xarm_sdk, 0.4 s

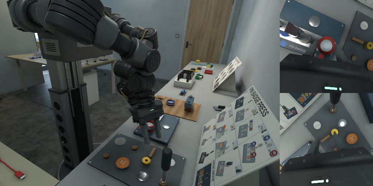R 581 -211 95, 32 -15 -93, -43 -90 0, 46. L 507 -72 46, 51 9 -85, 17 -99 0, 56. Base. Camera 724 -625 451, -40 83 -38, 89 45 3
right.set_servo_cartesian([581.2, -210.7, 94.9, 180.0, -20.8, -25.2])
right.set_gripper_position(357)
left.set_servo_cartesian([506.6, -72.2, 46.4, 179.9, -31.3, 9.7])
left.set_gripper_position(431)
base.move(0.0, 0.0, 0.0)

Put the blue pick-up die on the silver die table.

right.set_servo_cartesian([581.4, -210.4, 94.7, 180.0, -20.9, -25.3])
left.set_servo_cartesian([507.1, -71.7, 44.5, 179.9, -31.3, 9.7])
left.set_gripper_position(536)
